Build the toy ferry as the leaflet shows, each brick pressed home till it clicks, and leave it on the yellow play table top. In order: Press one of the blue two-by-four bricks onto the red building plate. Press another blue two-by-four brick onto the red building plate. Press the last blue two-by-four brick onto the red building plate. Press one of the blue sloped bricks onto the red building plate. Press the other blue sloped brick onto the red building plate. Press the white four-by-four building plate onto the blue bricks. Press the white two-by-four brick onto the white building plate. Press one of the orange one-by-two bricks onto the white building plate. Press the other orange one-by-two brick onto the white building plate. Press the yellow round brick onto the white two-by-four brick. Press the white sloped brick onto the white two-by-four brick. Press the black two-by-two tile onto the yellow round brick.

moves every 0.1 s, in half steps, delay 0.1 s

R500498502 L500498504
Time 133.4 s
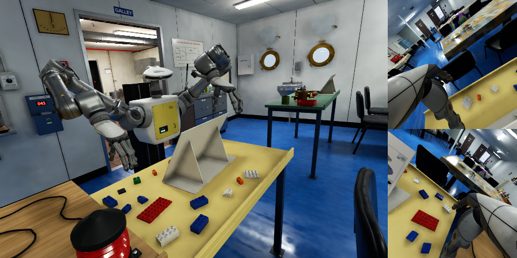C515 R437565402500600500579500439104t509490633i525612635m507613635r489613631e355486470 L536538458500600500420500561104t509510633i525388635m506387635r489387631e547488556

R500496504 L500496504
R500490504e500494496 L500490502e498494496
R500480504e500484496 L500480502e498484496
R498472502e503476494 L500472504e500476496
R498466502e503468494 L500466504e500470496
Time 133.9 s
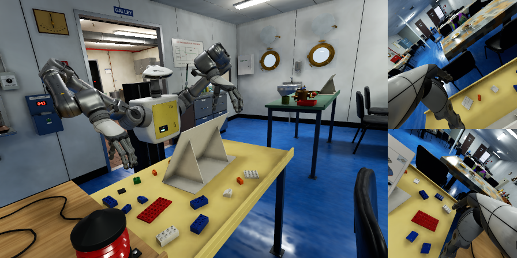C515 R438564403500600500579500439104t509490633i525612635m507613635r489613631e355484470 L536536458500600500420500561104t509510633i525388635m506387635r489387631e547486556

R500458502e503462494 L500460504e500464496
R500450504e502458496 L500452504e498460496
R500444504e500458500 L500446504e496456498
R500446504e500460498 L500446502e496458498
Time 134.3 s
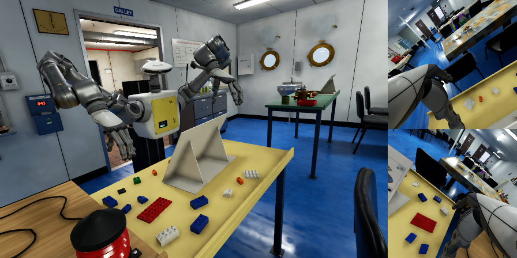C515 R437555402500600500579500439104t509490633i525612635m507613635r489613631e355476470 L537528458500600500420500561104t509510633i525388635m506387635r489387631e547478556

R500454502e503460494 L500454502e498462496
R500458502e503460494 L500458502e500462496
R500458502e503460494 L500458504e500460496
R500456504e501460494 L498456504e500460496
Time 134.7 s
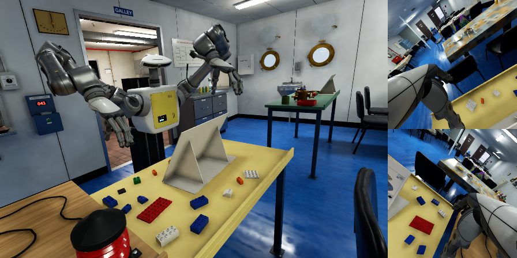C515 R437545402500600500579500439104t509490633i525612635m507613635r489613631e355467470 L537517458500600500420500561104t509510633i525388635m506387635r489387631e547469556

R500454504e501460494 L498454504e498460496
R500456504e503460494 L500458504e498460496
R500460502e503460494 L500460504e500462496
R500458502e503460494 L500456504e500462496
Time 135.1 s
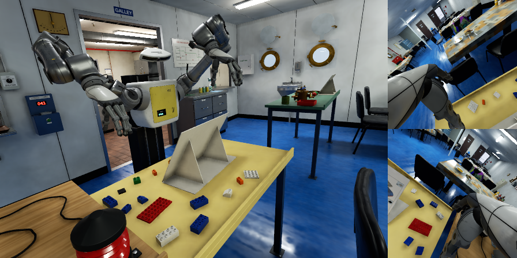C515 R437536403500600500579500439104t509490633i525612635m507613635r489613631e355458470 L536508458500600500420500561104t509510633i525388635m506387635r489387631e547459556

R500456502e501462494 L500456504e498462496
R500456504e501462494 L500458504e498462496
R500456504e500460496 L500458504e498460496
R498456504e503460494 L500458502e498460496
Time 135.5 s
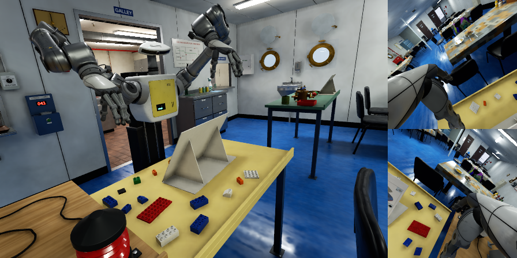C515 R438527402500600500579500439104t509490633i525612635m507613635r489613631e355449470 L536499458500600500420500561104t509510633i525388635m506387635r489387631e547451556

R500456504e503460494 L500456502e498460496
R500458504e503460494 L500458504e500462496
R500456504e503460494 L500456504e500462496
R500454502e501460494 L500454504e500462496
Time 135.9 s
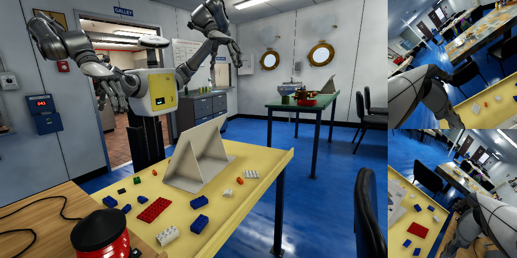C515 R437518402500600500579500439104t509490633i525612635m507613635r489613631e355440470 L536490458500600500420500561104t509510633i525388635m506387635r489387631e547441556

R500454502e501460494 L500456504e498460496
R500458504e501460494 L500458504e498460496
R498456504e502460496 L500456504e498460496
R498456504e503460494 L500456504e500462496
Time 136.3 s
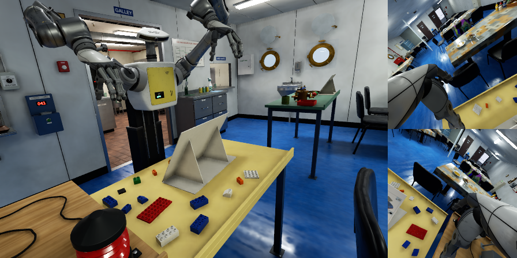C515 R438510402500600500579500439104t509490633i525612635m507613635r489613631e355431470 L537482458500600500420500561104t509510633i525388635m506387635r489387631e547432556

R500456504e501460494 L500456504e500462496
R500456504e503460494 L500456504e498460496
R500458504e503462494 L500458504e498462496
R500458504e503462494 L500458504e498464496
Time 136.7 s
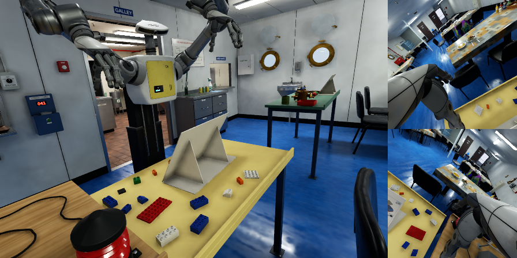C515 R437499402500600500579500439104t509490633i525612635m507613635r489613631e355421470 L537472458500600500420500561104t509510633i525388635m506387635r489387631e547423556

R500460504e501464492 L500462504e500464496
R500468502e501464488 L500468504e503464494
R500476502e503472488 L500478504e503474494
R500486504e503484492 L500486504e501486494
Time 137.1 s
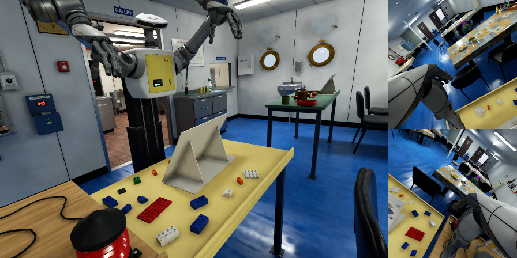C515 R438492402500600500579500439104t509490633i525612635m507613635r489613631e355413470 L537464458500600500420500561104t509510633i525388635m506387635r489387631e547415556

hold
hold
R498494504 L500496504
B500498505
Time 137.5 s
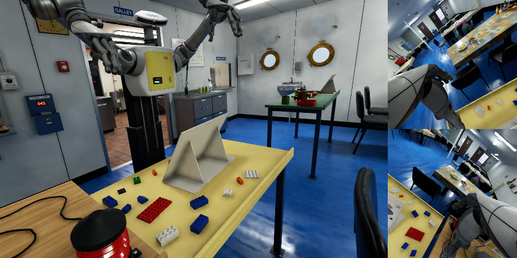C515 R438491402500600500579500439104t509490633i525612635m507613635r489613631e355411469 L537463458500600500420500561104t509510633i525388635m506387635r489387631e548413556

R500496504 B501492518
B503485535
B505480550
B505476560
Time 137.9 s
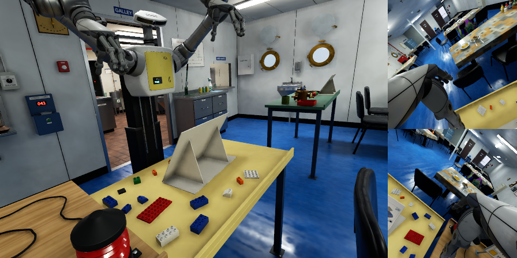C515 R445490401500600500583500444104t509490633i525612635m507613635r489613631e359411462 L541462461500600500417500556104t509510633i525388635m506387635r489387631e546413559

B506473565
B506474563
B505477556
B503482544
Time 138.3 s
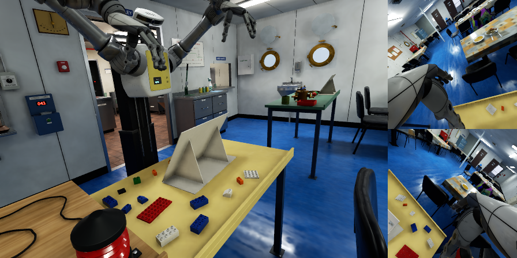C515 R469490395500600501591500458104t509490633i525612635m507613635r489613631e376411440 L554463470500600500409500542104t509510633i525388635m506387635r489387631e543413570

B502489528
hold
hold
hold
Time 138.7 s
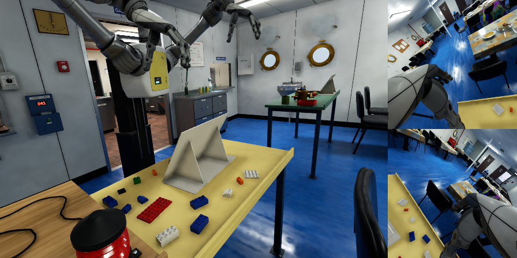C515 R486490394500600500595500468104t509490633i525612635m507613635r489613631e386410432 L562463479500600500405500532104t509510633i525388635m506387635r489387631e540413576

hold
hold
hold
hold
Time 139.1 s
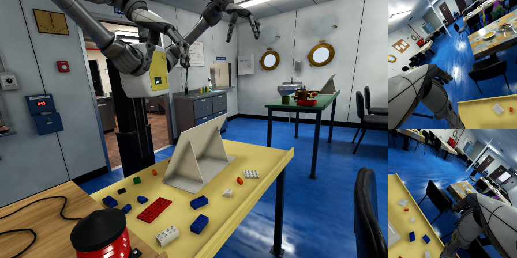C515 R485490395500600500595500468104t509490633i525612635m507613635r489613631e385411431 L561462479500600500405500532104t509510633i525388635m506387635r489387631e540413575

hold
L486504515500502500500
L473512523502504502500
L460520534502506502500
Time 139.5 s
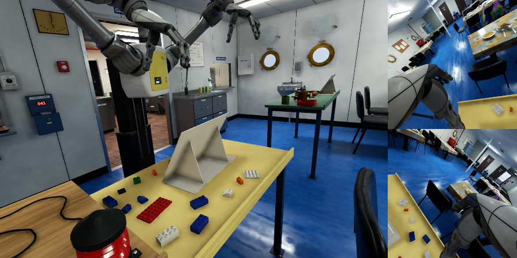C515 R485490394500600500595500468104t509490633i525612635m507613635r489613631e385411432 L560463479500600500405500532104t509510633i525388635m506387635r489387631e540413576

L446528546502510504500
L431536559504512504500
L420544567505514507500
R498498504 L418544567505514507500
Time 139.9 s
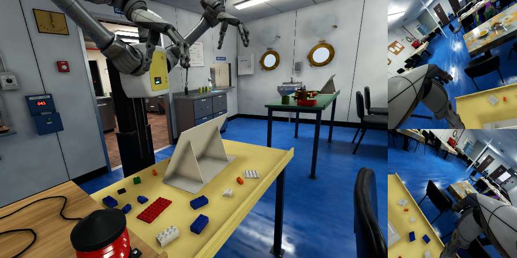C515 R485490394500600500595500468104t509490633i525612635m507613635r489613631e385411431 L549470488498600502408498539104t509510633i525388635m506387635r489387631e542412584

L422542564505514507500
L431536555505512507500
L442530548506510505500e502500518
L458524537504508504500e499498512
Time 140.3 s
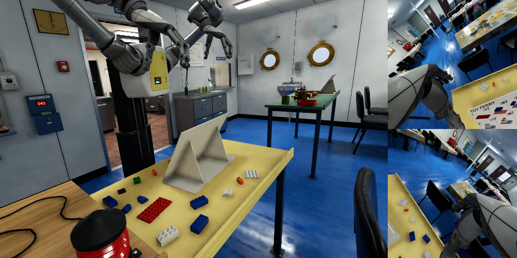C515 R485490395500600500595500468104t509490633i525612635m507613635r489613631e385411431 L533479502495600505412493547104t509510633i525388635m506387635r489387631e544413592

L469516527504506504500
L480508518
L489504511
hold
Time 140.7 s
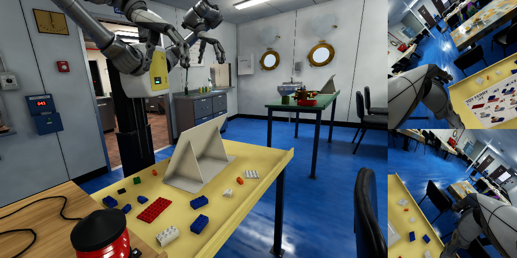C515 R485490395500600500595500468104t509490633i525612635m507613635r489613631e385411431 L526483507493600507415490551104t509510633i525388635m506387635r489387631e543412595

hold
hold
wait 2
L497498506
hold
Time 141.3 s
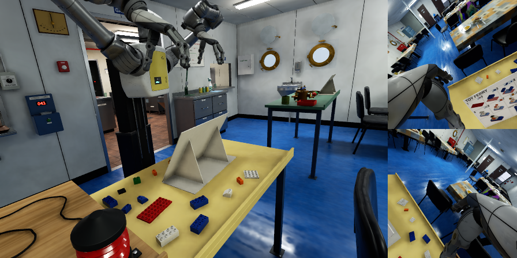C515 R485490394500600500595500468104t509490633i525612635m507613635r489613631e385411431 L526483508493599508415490551104t509510633i525388635m506387635r489387631e543412595

L497496506
hold
L498498504
hold
Rr500498500
Rr499479500
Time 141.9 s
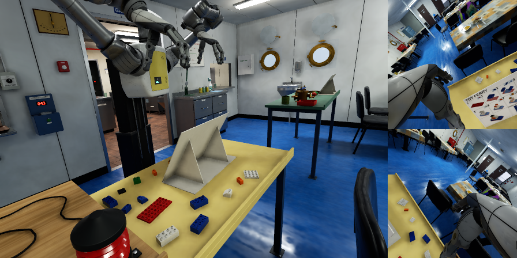C515 R485490394500600500595500468104t509490633i525612635m507613635r489613631e385411431 L525483508493599508415490551104t509510633i525388635m506387635r489387631e543412595

Ri501500500r499445485
Rr500437458
Rr501455444
Rr502484457
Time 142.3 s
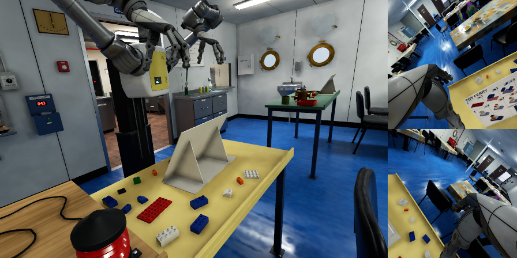C515 R485490394500600500595500468104t509490633i526612635m507613635r488559616e385411431 L525483508493599508415490551104t509510633i525388635m506387635r489387631e543412595

hold
Rr501500494
Rr500500498
R500502502500498500500
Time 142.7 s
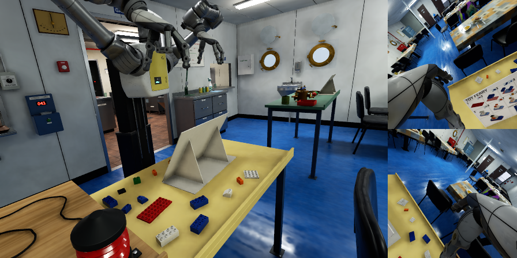C515 R485490394500600500595500468104t509490633i526612635m507613635r489543573e385411431 L525483508493599508415490551104t509510633i525388635m506387635r489387631e543412595

R502514496502494498500
R507530491504490498500e510528465
R512550483506486497500e517538454
R516570480507480495500e521552442
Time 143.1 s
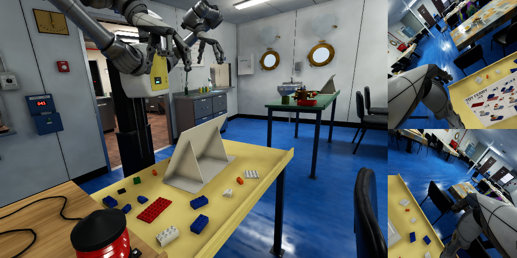C515 R486494393500600502596500472104t509490633i526612635m507613635r489543572e386414428 L525483508493599508415490551104t509510633i525388635m506387635r489387631e543412595

R523588478505476493500e524570432
R524610481505474493500e533584425
R526630485505472494500e541596424
R529646491501470494500
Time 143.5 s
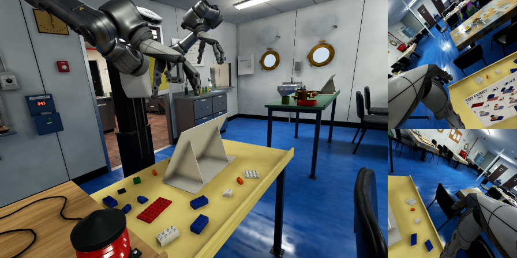C515 R491513388504600508599497489104t509490633i526612635m507613635r489543572e391428414 L525483508493599508415490551104t509510633i525388635m506387635r489387631e543412595

R530662503499468494500
R526672515496468496500
R523676529494468497500e568618453
R518672540492468497500e566616465
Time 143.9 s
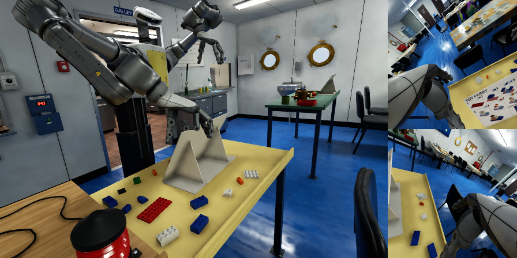C515 R497543388505599510599494510104t509490633i526612635m507613635r489543572e402452400 L525483508493599508415490551104t509510633i525388635m506387635r489387631e543412595

R514664550490466499500e567606475
R506650555490468501500e564600485
R504630557490472501500e557586494
R500606552490476501500e548572499
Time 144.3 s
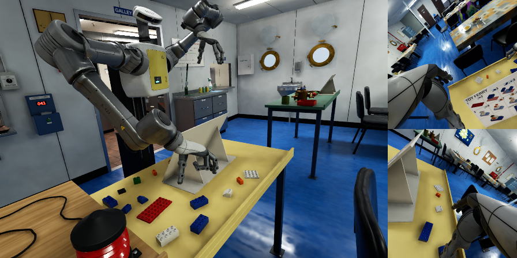C515 R501584397503600507593494537104t509490633i526612635m507613635r489543572e416475394 L525483508493599508415490551104t509510633i525388635m506387635r489387631e543412595

R499578542492480501500e540552503
R496556532494484501500e530540503
R498528518e518522502
R497508510498498500500
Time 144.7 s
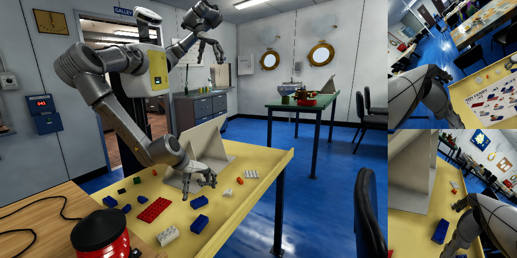C515 R501603406502600502586497552104t509490633i526612635m507613635r489543572e424487394 L525483508493599508415490551104t509510633i525388635m506387635r489387631e543412595

R498498504
hold
hold
hold
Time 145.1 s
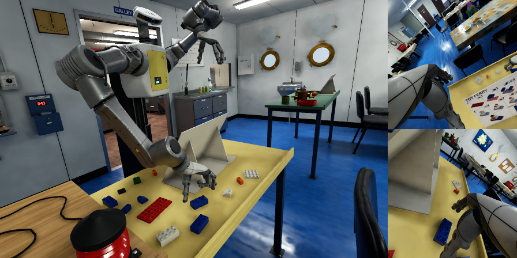C515 R501604407502600501585498552104t509490633i526612635m507613635r489543572e424488394 L525483508493599508415490551104t509510633i525388635m506387635r489387631e543412595

hold
R498496504
hold
R498496504
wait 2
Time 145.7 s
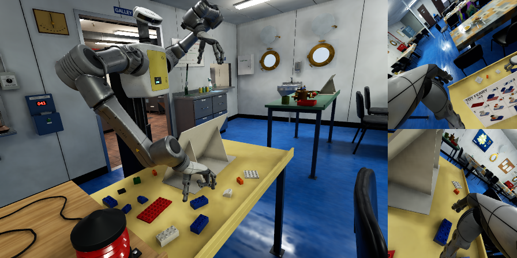C515 R501604407502600501585498552104t509490633i526612635m507613635r489543572e424488394 L525483508493599508415490551104t509510633i525388635m506387635r489387631e543412595

Rt500502501i500499500
Rt501506501i500496501m500496500
R500500502t501509501i500493501m500493500
R498502502t502510500i500490500m500490500
R498504502500498500500t501507500i500490500m500489500
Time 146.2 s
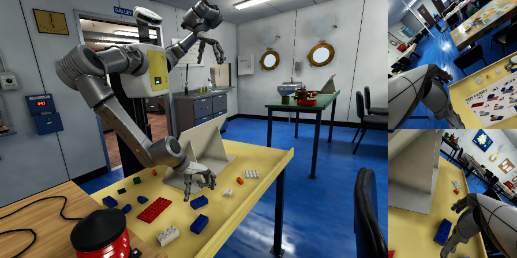C515 R501604407502600501585498552098t509494634i526608636m506609635r489543572e424488394 L525483508493599508415490551104t509510633i525388635m506387635r489387631e543412595

R498506502i500498499m500495500
R498508502i500498500m500496500
R498516502t500501500
R500524502t500504500m500497500r500500499
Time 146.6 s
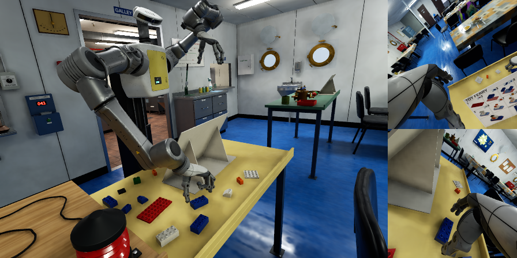C515 R501606407502600501585498553082t511502634i526601635m506600635r489543572e425489395 L525483508493599508415490551104t509510633i525388635m506387635r489387631e543412595

R500524502t500515500i499493500m500493499r500500497
R500520502t500501500i500499500m501500500r500500499
R498514504m500502500r500500501
R498506502
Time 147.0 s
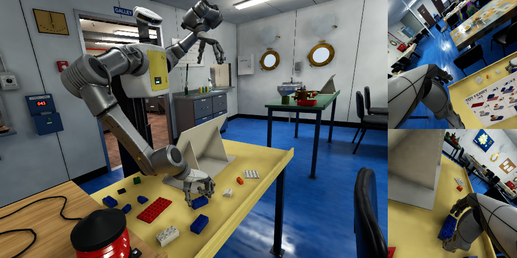C515 R501612407502600502585498553071t512509634i525596636m507596635r489543570e426494395 L525483508493599508415490551104t509510633i525388635m506387635r489387631e543412595

Rm500501500
hold
R500498504t500501500m500498500
Rt501504500i500496500m500495500
Rm500495500
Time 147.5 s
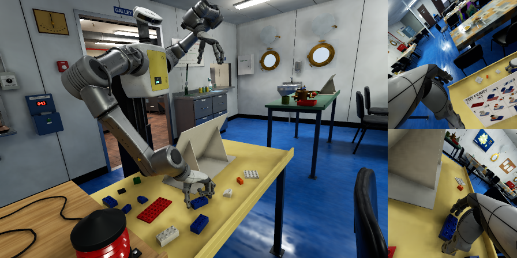C515 R501612407502600501585498553077t511504634i526598636m507597635r489543572e426495396 L525483508493599508415490551104t509510633i525388635m506387635r489387631e543412595

R498498502t501504500i500496500m500495500
Rt501504500i500496500m500495500
Ri500496500m500495500
Rt501504500i500496500m500495500
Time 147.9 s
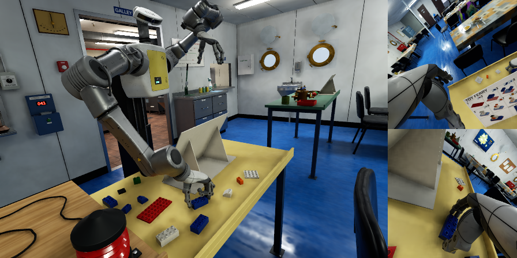C515 R501612407502600501585498553065t512510634i526592636m507590635r489543572e426495396 L525483508493599508415490551104t509510633i525388635m506387635r489387631e543412595

Rt501504500i500496500m500495500
Rt500499500i500496500m500501500
Ri500495500m500501500
Rt500507500i500498500m500497500
Rt502525497i499491499m500488498r500500497
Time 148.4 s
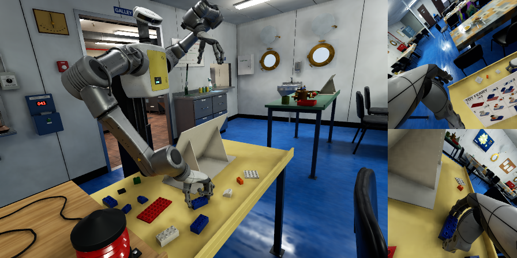C515 R501612407502600501585498553062t512509634i526587636m507589635r489543572e426495396 L525483508493599508415490551104t509510633i525388635m506387635r489387631e543412595

Rt504541491i498483497m500481495
Rt504544489i498479496m499479494r500500497
Rt504544488i498477496m499476494r500500497
Rt504544488r500500497
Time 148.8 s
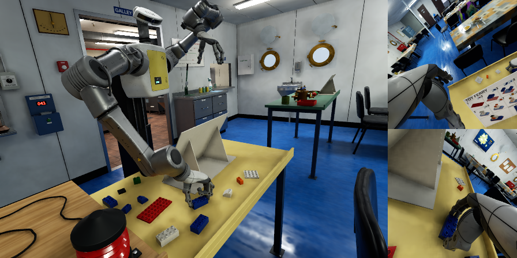C515 R501612407502600501585498553057t513513634i525587636m507587635r489543569e426495396 L525483508493599508415490551104t509510633i525388635m506387635r489387631e543412595

Rt504544488r500500497
Rt504544487m499477493r500500497
Rt504544487r500501497
R500496502t504544487r500501497
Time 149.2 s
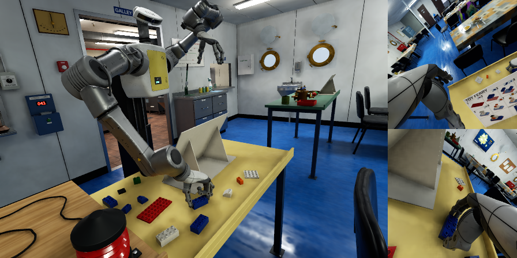C515 R501612407502600501585498553057t512513634i525587636m507587636r489543565e426495396 L525483508493599508415490551104t509510633i525388635m506387635r489387631e543412595

R500486502t504544488r500501497
R498472502t504544488r500501498
R490454501500496500500t504544488
R478444500502492500500t504544487m500477493r500502499
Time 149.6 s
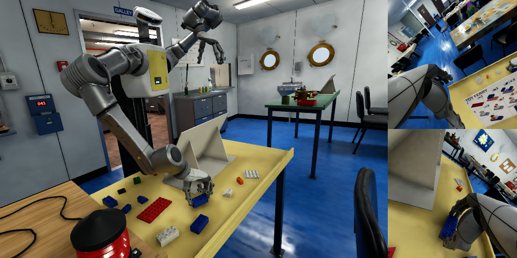C515 R501610407502600501585498553057t512513634i525587636m506587635r489545561e425493395 L525483508493599508415490551104t509510633i525388635m506387635r489387631e543412595

R450450494500484500500t504544487
R422468491500474500500t504544487
R407486489502466500500t504544488
R401500487502464500500t504544488
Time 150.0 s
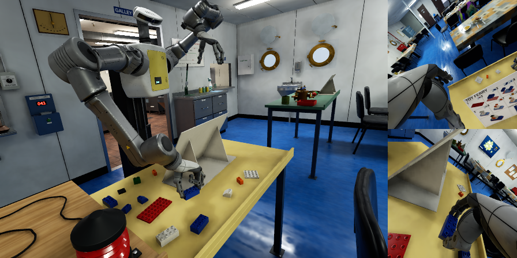C515 R491600405502600501578498563057t512513634i526587636m507587635r489547560e420482394 L525483508493599508415490551104t509510633i525388635m506387635r489387631e543412595

R403510487500464502500t504544488
R413512488500468502500t504544488
R429516490502476502500t504544488
R442518493502482502500t504544488
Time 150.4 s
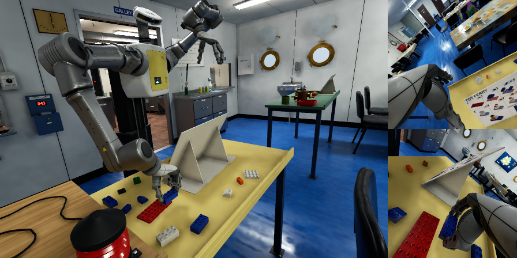C515 R471602402502600501559498581057t512513634i526587636m507587635r489547560e415479394 L525483508493599508415490551104t509510633i525388635m506387635r489387631e543412595

R464518498500488500500t504544488
R480516500500494500500t504544488
R492512501t503544488
R498506502t503544488
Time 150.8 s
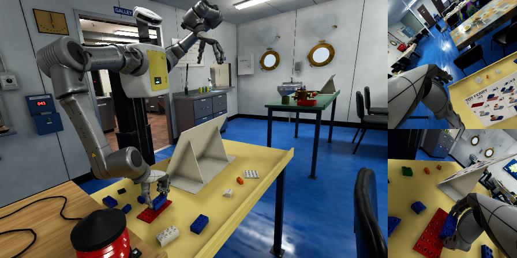C515 R463605401502600502551497586057t512513634i526587636m507587635r489547560e414481395 L525483508493599508415490551104t509510633i525388635m506387635r489387631e543412595

Rt503544488
Rt503544488
Rt503544488
Rt503544488
Rt503544488
Rt503544488
Rt503544488
Rt503544488
Rt503544488
Rt503544488
R498498504t503544488
R496500504498500500500t503544488
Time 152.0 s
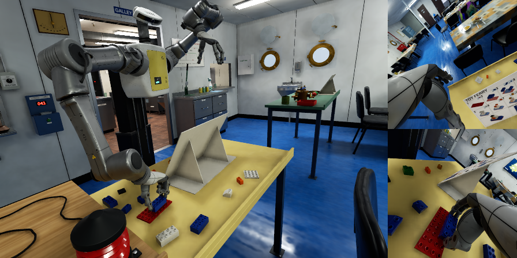C515 R463607401501600502551497586057t512513634i526587636m507587635r489547560e414482395 L525483508493599508415490551104t509510633i525388635m506387635r489387631e543412595

R496504502496500498500t503544488
R498506502t503544488
R500506502t503544488
R498506502t503544488
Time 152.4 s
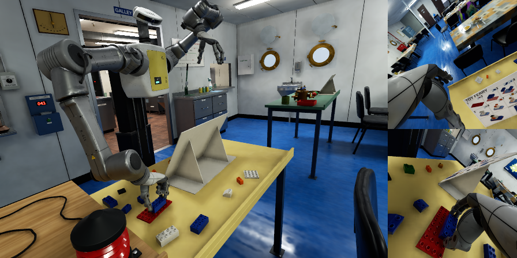C515 R462608401502600501551498586057t512513634i526587636m507587635r489547560e413483395 L525483508493599508415490551104t509510633i525388635m506387635r489387631e543412595

R498506502t503544488
R500506504t503544488
R502506504t503544488
R500506502t503544488
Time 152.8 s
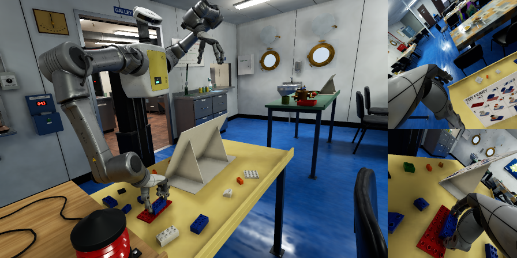C515 R462610401502600501551498586057t512513634i526587636m507587635r489547560e414485395 L525483508493599508415490551104t509510633i525388635m506387635r489387631e543412595

R500510502t503544488
R500516502t503544488
R500520502t503544488i498478496
R498522502t504544488
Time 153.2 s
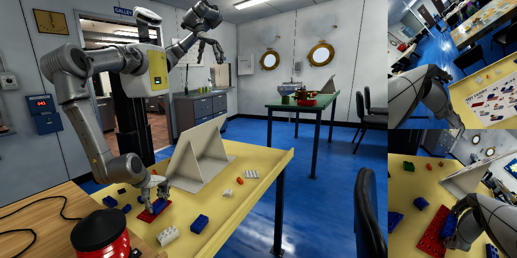C515 R463610401502600501551498586057t512513634i526586635m507586635r489547560e414486395 L525483509493599507415490551104t509510633i525388635m506387635r489387631e543412595

R498522502t504545488
Rt504545488
R498516502t504545488
R498508502t504545488
